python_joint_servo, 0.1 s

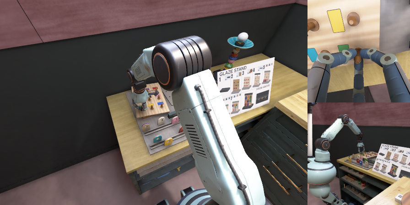R joints -6 38 88 -4 46 -125, 546 49 68, 2 -3 -100, -68 73 -3, 7, tips 0 -13 146, 9 5 147, -9 5 146. Torso joints 270. Base. Camera 45 180 697, 61 -25 -75, -38 -92 0
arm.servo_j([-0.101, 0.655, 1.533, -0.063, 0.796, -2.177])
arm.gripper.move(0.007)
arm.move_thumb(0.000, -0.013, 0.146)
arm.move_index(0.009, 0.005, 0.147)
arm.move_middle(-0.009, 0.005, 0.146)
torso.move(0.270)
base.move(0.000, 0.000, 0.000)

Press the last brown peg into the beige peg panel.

arm.servo_j([-0.103, 0.665, 1.527, -0.063, 0.792, -2.173])
arm.gripper.move(0.000)
arm.move_thumb(0.000, -0.009, 0.145)
arm.move_index(0.003, 0.002, 0.144)
arm.move_middle(-0.004, 0.002, 0.144)
